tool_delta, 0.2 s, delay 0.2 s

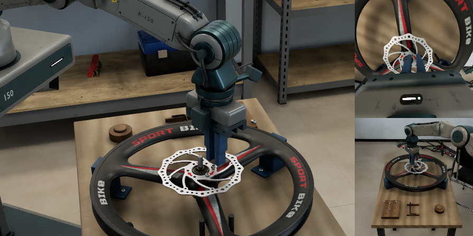R 43 619 920, -1 100 0, 64 0 -77, 12. Camera 745, -2 50 86, 100 5 0

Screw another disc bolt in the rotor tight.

R498498507500500506500
